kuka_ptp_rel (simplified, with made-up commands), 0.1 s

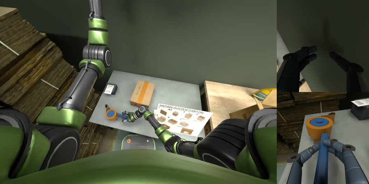R joints -33 -5 79 67 -80 9, 342 155 86, 24 81 -54, 96 -28 0, 9, tips 0 -14 144, 12 7 144, -12 18 146. L joints -5 77 69 23 -59 155, 883 95 840, 74 -19 -64, 53 -42 74, 30, tips 0 24 145, 12 -23 146, -12 -23 147. Torso joints 754. Base. Head 0 60. Camera 102 0 963, 50 0 -87, 0 -100 0

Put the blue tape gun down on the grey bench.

R: PTP_REL {A1 0.17, A2 0.31, A3 -1.61, A4 0.19, A5 0.36, A6 -1.29}
R: GRIP(0.0)
L: GRIP(30.1)
